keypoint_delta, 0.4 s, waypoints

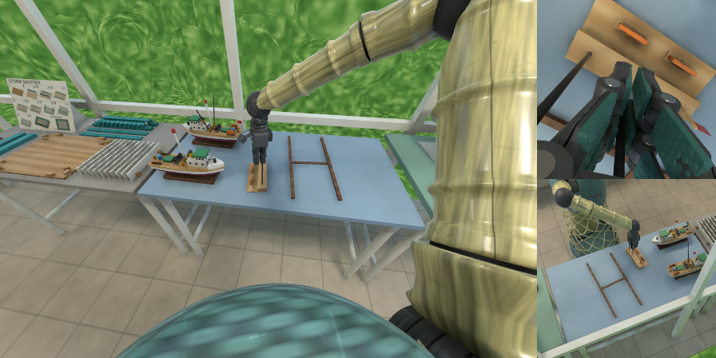R -39 478 595, -3 100 1, -25 -2 97, 5. Base. Camera 1407, 0 71 71, 100 0 0

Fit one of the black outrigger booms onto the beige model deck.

R497337495501499506503499497 B500500500
